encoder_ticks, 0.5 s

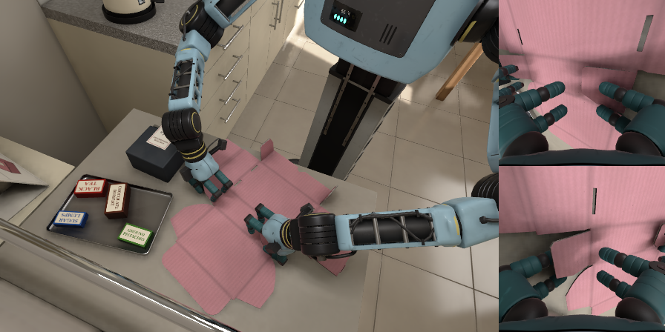R joints 36 35 -59 87 66 -68 -52, 458 -108 12, 0 37 -93, 1 93 37, 40, tips 19 -28 112, 19 28 113, -19 28 112, -19 -29 113. L joints 50 36 -80 84 83 -52 -52, 460 62 18, 0 -50 -87, 1 87 -50, 40, tips 19 28 112, 19 -28 112, -19 -28 112, -19 28 112. Torso joints 732. Base. Camera 696 184 666, -46 -35 -81, -66 75 5
2455,2450,1381,3036,2798,1273,1456,40,19,-28,112,19,28,113,-19,28,112,-19,-29,113,2619,2457,1139,3003,2995,1453,1456,40,19,28,112,19,-28,112,-19,-28,112,-19,28,112,732,0,0,2048

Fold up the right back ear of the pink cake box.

2467,2366,1378,3010,2790,1280,1491,40,19,-28,112,19,29,113,-19,29,113,-19,-28,112,2613,2453,1139,2994,3001,1459,1445,42,19,31,114,19,-29,113,-19,-28,112,-19,31,115,731,0,0,2048
